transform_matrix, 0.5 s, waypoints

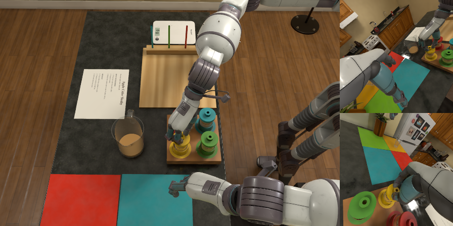R 672 366 145, -3 3 -100, 62 78 0, 15, tips 21 40 153, 30 76 155, 6 75 154. L 598 639 297, 0 -1 -100, -95 32 0, 119, tips 21 14 152, 30 -130 154, 6 -130 154. Base. Camera 660 901 1125, 6 -54 -84, -99 -12 1
right matrix: -0.784 0.620 -0.029 0.672 0.619 0.785 0.029 0.366 0.041 0.005 -0.999 0.145; gripper: 0.015; thumb: 0.021 0.040 0.153; index: 0.030 0.076 0.155; middle: 0.006 0.075 0.154
left matrix: -0.316 -0.949 -0.004 0.598 -0.949 0.317 -0.006 0.639 0.007 0.002 -1.000 0.297; gripper: 0.119; thumb: 0.021 0.014 0.152; index: 0.030 -0.130 0.154; middle: 0.006 -0.130 0.154
base: 0.000 0.000 0.000

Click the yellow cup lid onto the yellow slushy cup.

right matrix: -0.784 0.620 -0.030 0.672 0.619 0.785 0.029 0.366 0.042 0.004 -0.999 0.145; gripper: 0.022; thumb: 0.021 0.036 0.152; index: 0.030 0.080 0.154; middle: 0.006 0.081 0.153
left matrix: -0.316 -0.949 -0.005 0.598 -0.949 0.316 -0.006 0.639 0.007 0.003 -1.000 0.297
